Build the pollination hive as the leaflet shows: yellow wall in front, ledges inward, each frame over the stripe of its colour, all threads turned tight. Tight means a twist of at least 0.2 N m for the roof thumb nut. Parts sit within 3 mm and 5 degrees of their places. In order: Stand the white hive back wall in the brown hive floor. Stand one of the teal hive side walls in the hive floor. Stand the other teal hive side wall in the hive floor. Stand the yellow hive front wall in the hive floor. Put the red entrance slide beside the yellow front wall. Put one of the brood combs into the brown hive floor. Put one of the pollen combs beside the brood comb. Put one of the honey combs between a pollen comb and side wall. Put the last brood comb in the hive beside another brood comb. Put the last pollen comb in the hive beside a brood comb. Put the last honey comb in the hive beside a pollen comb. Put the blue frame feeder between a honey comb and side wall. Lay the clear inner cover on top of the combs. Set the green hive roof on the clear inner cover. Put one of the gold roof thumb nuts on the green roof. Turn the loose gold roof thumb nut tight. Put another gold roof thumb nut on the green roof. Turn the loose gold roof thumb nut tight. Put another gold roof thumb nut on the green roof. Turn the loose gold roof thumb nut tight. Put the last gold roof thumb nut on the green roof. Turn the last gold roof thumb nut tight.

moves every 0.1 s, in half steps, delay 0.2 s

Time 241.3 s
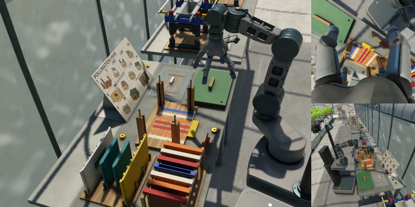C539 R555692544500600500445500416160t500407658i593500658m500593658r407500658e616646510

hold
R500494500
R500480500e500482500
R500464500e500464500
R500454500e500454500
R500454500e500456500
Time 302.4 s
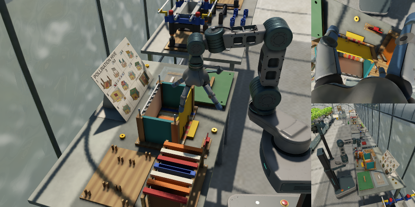C539 R532707513500600500430501429160t500406658i624500638m500593657r376500638e603633509

Re501504519
hold
Re502506514
hold
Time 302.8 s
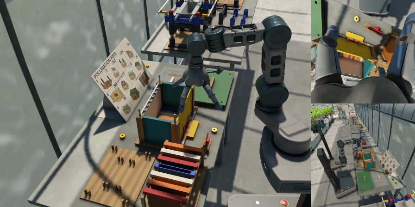C539 R532707513500600500430500429160t500406658i624500638m500593657r376500638e604633512

R504500498500498500500t500508500m500491500e503510507
R506504489500492500500t500512500m500487500
R515506479498486501500m500488500
R526508468498476501500t500510500m500489500
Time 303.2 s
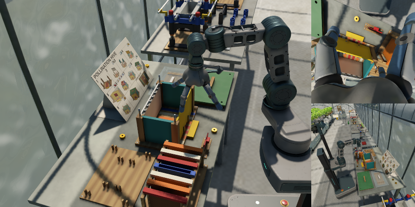C539 R533707512501600500432501427154t500414658i624500638m500586658r376500638e604635514

R535512458500470500500t500511500m500489500
R539514452500466500500t500511500m500489500
R540518449500466500500t500510500m500489500
R540532449502466504500t500510500m500489500
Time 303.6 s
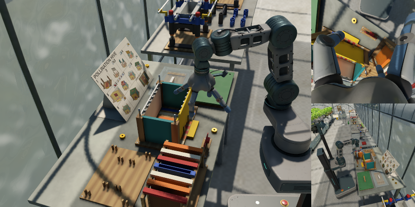C539 R539710504500600500448500414127t500427658i624500638m500573658r376500638e610634513

R534550456503470507500t500510500m500489500
R522576474505482511500t500510500m500489500
R510594492504494516500t500511500m500488500
R504598498504498516500t500511500m500488500
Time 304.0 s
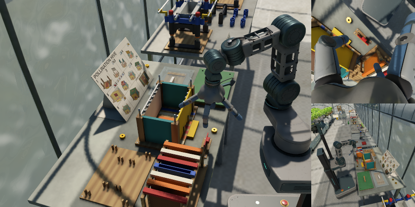C539 R546721495495600502467501406103t500439658i624500638m500561658r376500638e615633513

R502590499504500516500t500512500m500488500
R500568500503500512500t500512500m500488500
R501542502501502508500t500513500m500488500
R501518502t500513499m500487499
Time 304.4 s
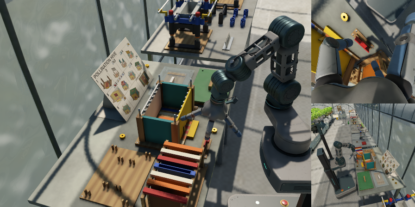C539 R546739495484599505468500405075t500453658i624500638m500547658r376500638e612634511

R500506500t500503499m500497499
Rt500511496i498500501m500484495r502500501
Rt500504500i500500499m500495500r500500499
Rt500503501i501500499m500497501r499500499
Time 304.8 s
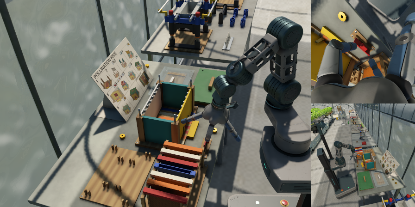C539 R546742495483598506467500406054t500464657i624500639m500537657r376500639e612634510

Rt500499501i501500499m500500501r499500499
R500504500t500500501i501500500m500501501r499500500
R500516500t500507497i498500502m500489496r502500502
R500528500t500516494i495500505m500477491r505500505
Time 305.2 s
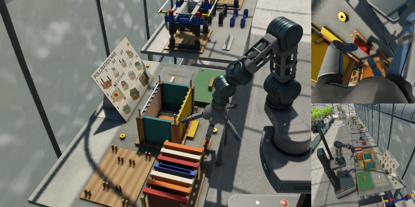C539 R546742495483598506467500406046t500467657i624500638m500532657r376500638e612634510

R497536499t500499501i500500499m500501501r500500499e479510487
R497538499t500502503m500500504
R500534500t500504504m500499505
R500528500t500510501i501500499m500493502r499500499
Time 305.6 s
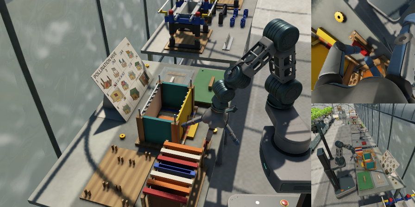C539 R546749495483598506467500406032t500473657i623500639m500524655r377500639e607636508

R500516500t500513500m500489500
Rt500507496i499500501m500489494r501500501
R500502500t500517488i496500504m500472482r504500504
Rt500526480i493500506m500459467r507500506
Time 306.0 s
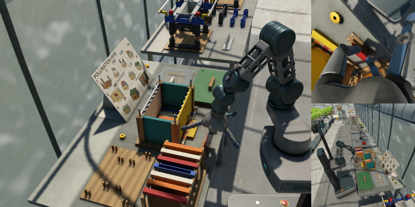C539 R546752495483598506467500406023t500480660i624500638m500522659r376500638e605636507

Rt500527481m500459468
Rt500528483i493500505m500459469r507500505
R500486500i493500505r507500505
R500466500t500527484i493500505r507500505
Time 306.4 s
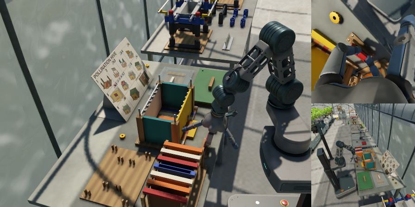C539 R546753495483598506467500406021t500480656i617500644m500520657r383500644e605637507

R500438500i493500505r507500505
R500410500i493500505r507500505
R495394509i493500504r507500504
R487392521i493500504r506500504
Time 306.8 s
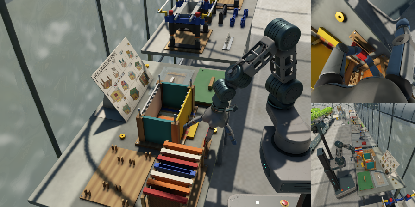C539 R546740495482598506467499406021t500480656i609500650m500520657r391500650e613634510

R471414546
R459442573501500497500i495500503m500459468r504500502
R449470592i496500502r501500500
R443490599499500498500
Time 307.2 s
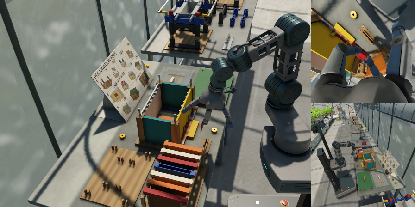C539 R541722504483598505467500405021t500480656i602500654m500520657r397500654e618633514

R447512593r502500501
R453532582
R465552557502500499500i498500501r504500502
R479566532e457520511
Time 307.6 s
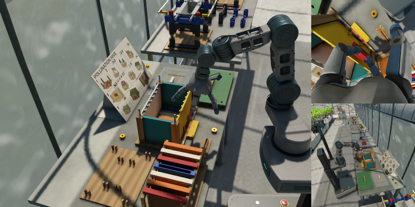C539 R530724524485599504468499405021t500480656i599500655m500520657r399500655e608635516

R488564513
R495554504
R497534499
R499514498
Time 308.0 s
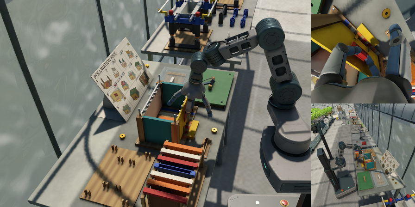C539 R527737529485599505468500405021t500480656i598500656m500520657r402500656e600638518

hold
hold
hold
R500500500498500501500
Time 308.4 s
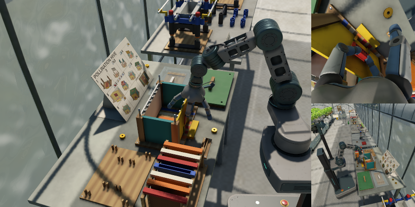C539 R527738528485599505468500405021t500480656i598500656m500520657r402500656e599639518

R498500501496502500500
hold
R497500503497500497500
R499500503495500498500t500526485m500458467r501500500
R497500503
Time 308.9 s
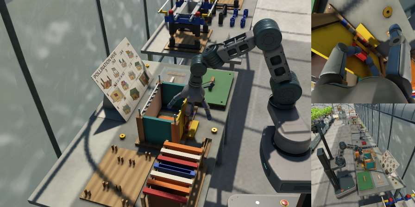C539 R527738528485599503467498406021t500480656i598500656m500520657r402500656e598639519

R496498502496500500500
R498498501495500498500
R499500503495502498500
R496500502
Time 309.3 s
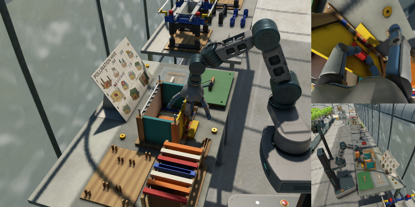C539 R526738529487599500467495406021t500480656i598500656m500520657r403500656e597639520

R498504501497500499500
R498508501
R499510503
R502510504
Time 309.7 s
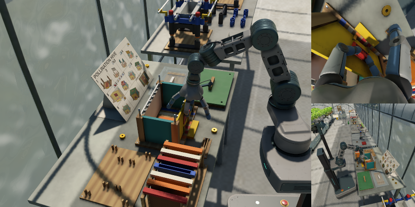C539 R526739529488599497466493406021t500480656i598500656m500520657r403500656e596640521

R502510504
R501510502501500497500
R499508498503500497500
R499508498503500497500
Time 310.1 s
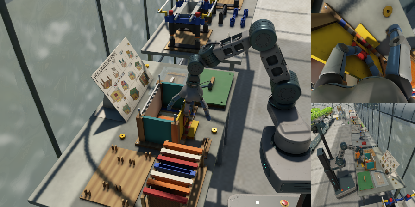C539 R526741530488599497466493406021t500480656i598500656m500520657r403500656e595641521

R499506498503500497500
R499506498503500497500
R499504498503500497500
hold
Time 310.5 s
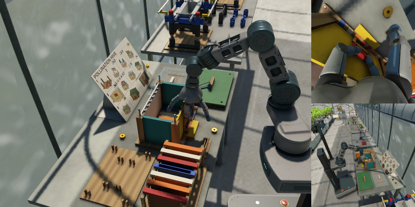C539 R526742529490600499466496406021t500480656i598500656m500520657r403500656e593641520

hold
R499510498502500499500
R497520499504502498500
R497524499
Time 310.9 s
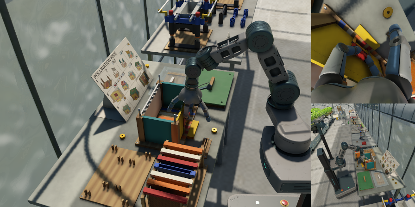C539 R525743529492600500466497406021t500480656i598500656m500520657r403500656e592641520

R499524498501500497500t500520490m500466477
R502522499t500507497m500487494
R500520500t500499500m500501500
Rt500497500m500503500
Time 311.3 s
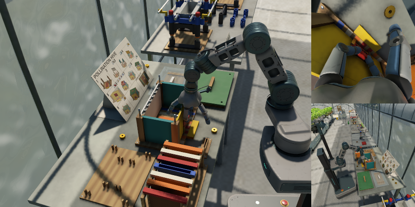C539 R525748529493600502466499406021t500479656i598500656m500520657r403500656e589643520

R500502500t500495500m500505500
Rt500491500i513500493m500509500r487500493
Ri515500491m500509500r485500492
R500500500t500496500i515500491m500506500r481500488
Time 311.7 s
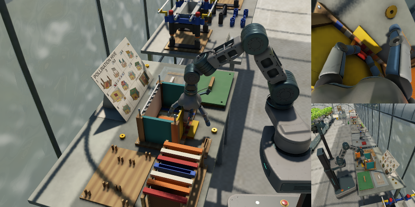C539 R525750529493600502466499406030t500475657i598500656m500524657r403500656e588643520

R500498500i513500491m500502500r484500489
R502486499i513500490r488500490
R504468498
R506442498t500500501i506500494r496500496
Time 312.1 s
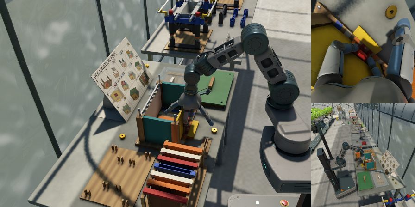C539 R525750529493600502466499406042t500469657i615500646m500531657r382500643e589643520

R509422496
R510408494500502500500
R510406487499506498500i501500499
R505418476498516496500
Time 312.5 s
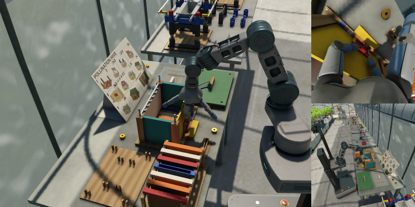C539 R527736528493600502466499406042t500469658i623500639m500531657r377500639e597638518

R501430465496526495500
R500442457496532495500
R499450455497534493500
R498456458497532493500
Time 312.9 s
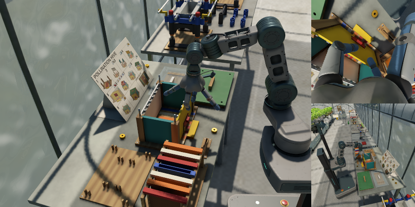C539 R528719523495600501453498412042t500469658i624500638m500531657r376500638e601636516

R498460462498530494500
R499470470498522496500
R501480480498514496500
R498490490
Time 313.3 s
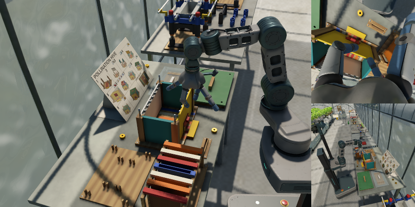C539 R528710514499600500434499425042t500469658i624500638m500531657r376500638e600635514

hold
R500500500500500500500
hold
hold
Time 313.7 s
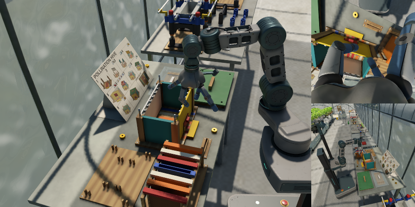C539 R528708512500600500431500428042t500469658i624500638m500531657r376500638e599635513

hold
Rt500491502i496500503m500509503r504500503
Rt500471505i487500510m500529506r513500510
Rt500451503i477500516m500547504r523500516
Rt500450498i474500516m500553498r526500516
Rt500465495m500540495
Rt500482495m500522494
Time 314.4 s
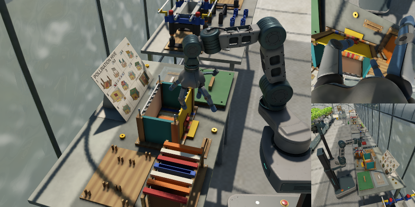C539 R528708512500600500431500428111t500433663i609500650m500563664r391500650e600635513

hold
Rt500498499
R499500498500502500500t500506500i493500500m500495500r507500500
R494500485500508500500t500512500i487500500m500488500r513500500
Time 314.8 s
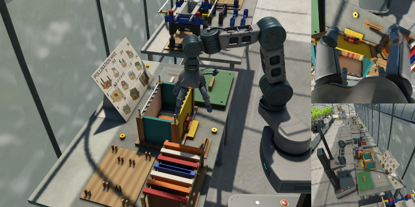C539 R528708512500600500431500428160t500407657i594500657m500593658r406500657e600635513

R488502466500514500500t500512500m500488500
R479502437500522500500t500511500i489500500m500489500r511500500e477506486
R472502416500530500500t500511500i489500500m500489500r511500500e466510479
R468500405500534500500t500511500i489500500m500489500r511500500
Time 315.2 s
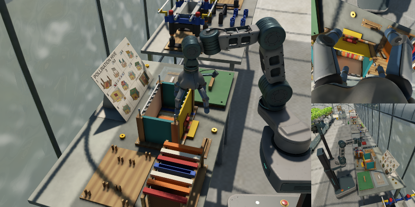C539 R526708507500600500425500434144t500419658i582500658m500582658r417500658e597635512

R466502401500532500500t500511500i489500500m500489500r511500500
R467506399498524501500t500511500i489500500m500489500r511500500
R467508399498514501500t500511500i489500500m500489500r511500500
R467508399t500511500i489500500m500489500r511500500
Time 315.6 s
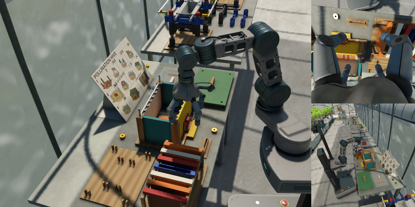C539 R519709487500600501412501453118t500432658i570500658m500569658r430500658e587637505

R467510399500502500500t500511500i489500500m500489500r511500500
R469512398t500512500i489500500m500489500r511500500
R470512400t500512500i489500500m500488500r511500500
R470512400t500512500i488500500m500488500r512500500
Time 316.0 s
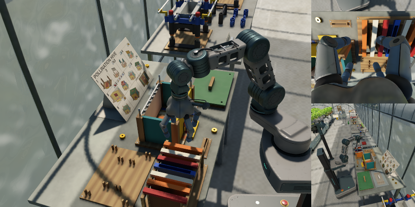C539 R512711465501600501410501457092t500446658i558500658m500557658r442500658e576640494

R468512401t500513500i488500500m500487500r512500500e450528441
R467514399t500513499i487500499m500487499r513500499
R470516400t500512499i487500499m500487499r513500499
R470520400t500506500i487500500m500488500r513500500
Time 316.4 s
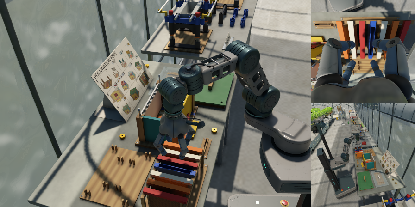C539 R506713444501600501410501457063t500461658i544500658m500543658r456500658e565645481

R469524403t500504500i495500500m500495500r505500500
R471530408i495500500m500495500r505500500
R475534417t500503499i496500499m500496499r504500499
R483536442t500508497i487500495m500488495r512500495
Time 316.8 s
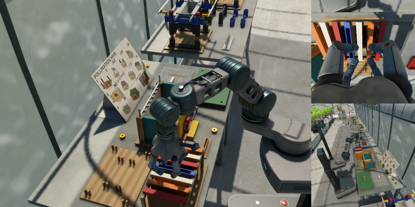C539 R499718423501600501410501457042t500470657i532500658m500531658r468500658e554652465

R489532468t500502500i496500499m500496499r504500499
R495518489t500498501i501500501m500502501r499500501
R499506498
hold
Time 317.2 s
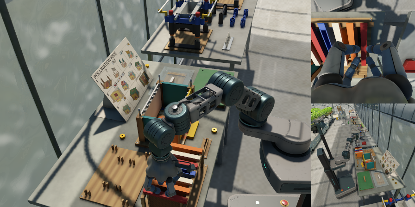C539 R496725412501600501410501457030t500475656i525500655m500524655r475500655e551656458

hold
hold
hold
R500512500
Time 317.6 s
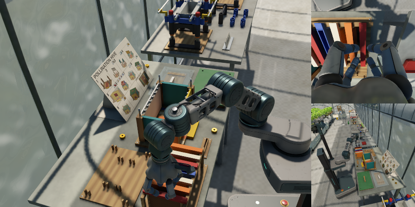C539 R496725412500600500410500457038t500471657i529500657m500529657r471500657e551656458

R500524500t500505500i494500500m500494500r506500500
R501530502t500512500i488500500m500488500r512500500
R501526502i488500500m500488500r512500500e500512504
R501516502t500512500i488500500m500488500r512500500
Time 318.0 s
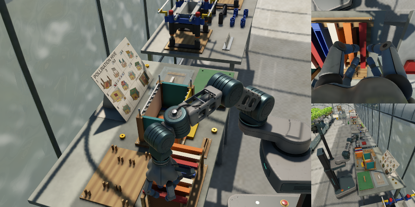C539 R496729412500600500410500457029t500476657i525500658m500525658r475500658e551657458

R500508500t500506497i491500496m500491496r509500496
Rt500516490i475500484m500475484r524500485
Rt500526481i461500470m500461470r538500470
R500506500t500529480i458500467m500458467r541500467
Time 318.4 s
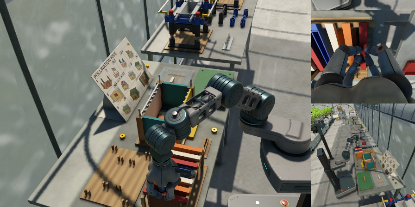C539 R496730412500600500410500457019t500481658i519500658m500520658r481500658e550658459

R500492500r541500468
R500470500
R500434500
R500406500
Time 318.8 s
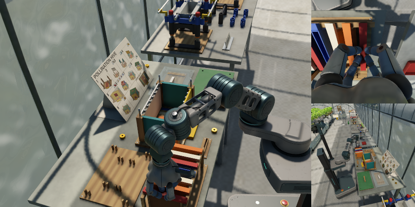C539 R496728412500600500410500457019t500481657i519500658m500519658r481500657e551657459

R500394504
R500394511e514456486
R499398524e524438484
R503404533500498500500e528442489
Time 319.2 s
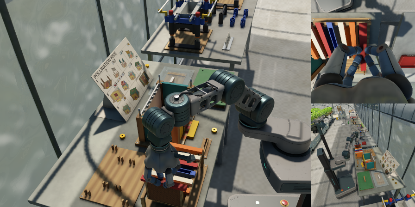C539 R496707414500600500410500457019t500481657i519500658m500519658r481500657e552650457

R503416555e523462508
R502426575
R498438591
R499450598
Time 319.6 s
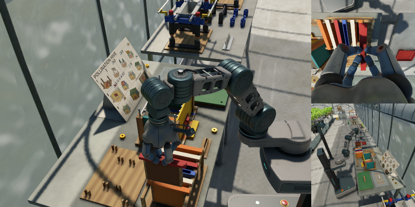C539 R496689424500600500410500456019t500481657i519500658m500519658r481500657e557642459

R501464603
R503476607502498499500
R501484608
R501486608
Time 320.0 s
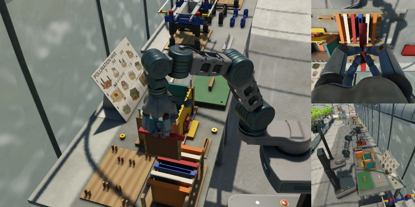C539 R496680446500600500410500455019t500481657i519500658m500519658r481500657e560639470

R501488608500500500500
R501490610
R501494610
R501498610
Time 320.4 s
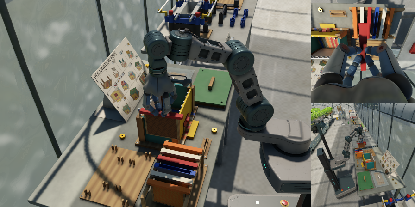C539 R496678469500600500411500455019t500481657i519500658m500519658r481500657e563638481

R503502609
R503502609
R503504609
R503506609500502500500
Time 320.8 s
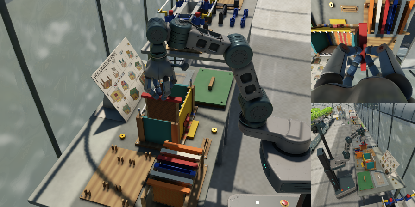C539 R497678492500600500411500455019t500481657i519500658m500519658r481500657e565638491

R503510607
R503516607
R502528601502502499500
R502538590
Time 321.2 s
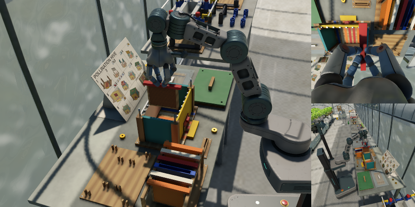C539 R497680515500600499410500456019t500481657i519500658m500519658r481500657e564639501

R501540560
R501536530
R501522508e512500513
R501508502e507500508
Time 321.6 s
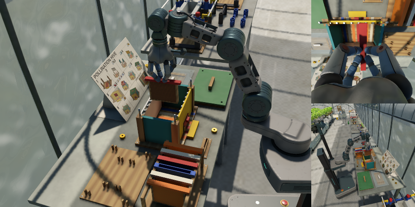C539 R498689529500600500410500456019t500481657i519500658m500519658r481500657e564640507

R501500502e503500503
Re502500499
hold
R500500500
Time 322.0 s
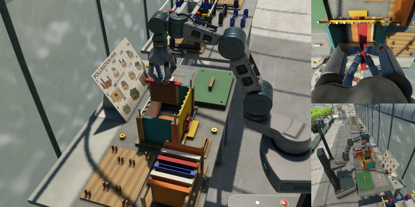C539 R498690529500600500410500456019t500481657i519500658m500519658r481500657e565640509

R500512500
R500528500
R502550499
R502568499
